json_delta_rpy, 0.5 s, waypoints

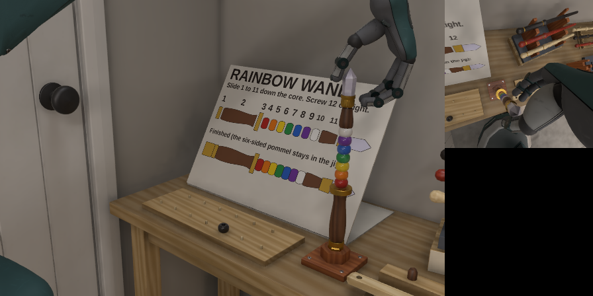R 609 -272 300, -13 59 -80, 17 -78 -60, 40, tips 15 19 124, 24 74 125, 6 75 125. Camera -128 -325 434, 90 32 -31, 33 -94 0

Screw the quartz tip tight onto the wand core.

{"arm": {"position": {"x": 2.9, "y": 4.3, "z": 0.1}, "rotation": {"roll": 0.0, "pitch": -0.2, "yaw": 65.9}, "thumb": {"thumb_x": -0.4, "thumb_y": -0.7, "thumb_z": 0.0}, "index": {"index_x": 0.0, "index_y": -0.1, "index_z": 0.0}, "middle": {"middle_x": 0.0, "middle_y": 0.1, "middle_z": 0.0}}}
